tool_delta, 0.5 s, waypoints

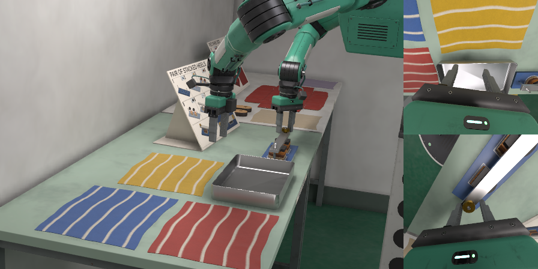R 331 536 2103, 0 100 1, -83 0 -55, 43. L 77 464 1701, 0 100 0, 46 0 89, 61. Base. Camera 614, 2 26 96, 100 -6 0

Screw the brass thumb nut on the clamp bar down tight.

R501502499500500394500 L500499500500500500500 B500500500
